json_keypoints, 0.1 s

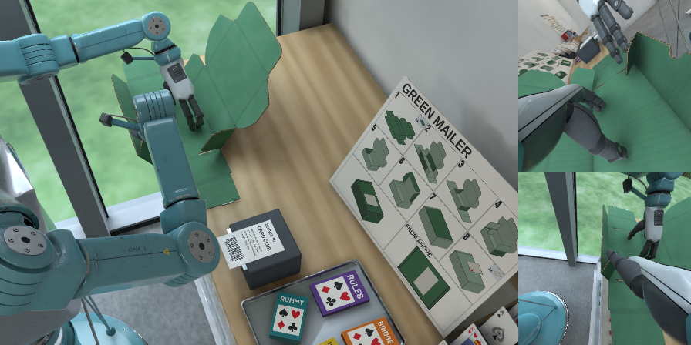R 370 54 901, -44 -9 -89, 63 67 -38, 29, tips 55 104 75, 26 142 98, 4 154 102. L 554 189 836, 1 -1 -100, 0 100 -1, 84, tips 15 2 124, 21 -96 126, 3 -97 125. Base. Camera 96 -745 1908, 37 49 -79, 80 -60 -1
{"right": {"points": [423.0, 64.3, 1008.0, 354.7, 37.0, 910.1, 385.7, 70.1, 891.5], "thumb": [55.3, 104.0, 74.6], "index": [26.3, 142.4, 98.5], "middle": [3.9, 153.7, 101.7]}, "left": {"points": [552.8, 190.4, 956.4, 554.0, 240.8, 835.7, 553.6, 136.8, 837.0], "thumb": [15.5, 2.5, 124.0], "index": [20.7, -96.4, 125.9], "middle": [3.3, -96.7, 124.9]}, "base": [0.0, 0.0, 0.000]}

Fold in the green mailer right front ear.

{"right": {"points": [423.8, 64.4, 1007.5, 355.0, 36.6, 909.9, 386.8, 70.7, 890.8], "thumb": [55.1, 104.0, 74.6], "index": [28.1, 145.3, 92.3], "middle": [3.4, 153.9, 101.4]}, "left": {"points": [551.8, 191.3, 947.5, 551.6, 242.7, 827.6, 551.6, 140.0, 827.5], "thumb": [15.5, 1.0, 124.9], "index": [20.7, -95.7, 125.9], "middle": [3.7, -95.9, 125.4]}, "base": [0.0, 0.2, 0.000]}
